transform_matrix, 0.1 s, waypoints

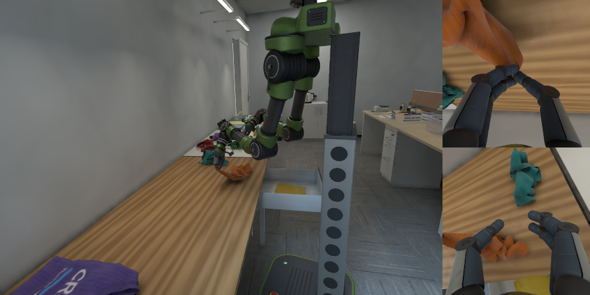R 540 -393 988, 62 20 -76, 0 -97 -25, 40, tips 0 -30 146, 12 28 147, -12 28 147. L 531 -17 908, 25 -8 -97, 5 100 -7, 0, tips 0 4 145, 12 -6 146, -12 -5 146. Base. Camera -142 1185 1411, 45 -85 -27, -89 -45 -6
right matrix: 0.788 -0.001 0.616 0.540 -0.156 -0.968 0.197 -0.393 0.596 -0.251 -0.763 0.988; gripper: 0.040; thumb: 0.000 -0.030 0.146; index: 0.012 0.028 0.147; middle: -0.012 0.028 0.147
left matrix: -0.967 0.054 0.248 0.531 0.035 0.996 -0.081 -0.017 -0.251 -0.069 -0.965 0.908; gripper: 0.000; thumb: 0.000 0.004 0.145; index: 0.012 -0.006 0.146; middle: -0.012 -0.005 0.146
base: 0.000 0.000 0.000

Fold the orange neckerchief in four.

right matrix: 0.788 -0.002 0.616 0.540 -0.156 -0.968 0.197 -0.393 0.595 -0.252 -0.763 0.988; gripper: 0.041; index: 0.012 0.029 0.147; middle: -0.012 0.027 0.147
left matrix: -0.944 0.084 0.318 0.542 0.067 0.996 -0.064 -0.004 -0.322 -0.039 -0.946 0.939; thumb: 0.000 -0.019 0.131; index: 0.012 0.011 0.138; middle: -0.012 0.012 0.137
base: 0.000 0.001 0.001
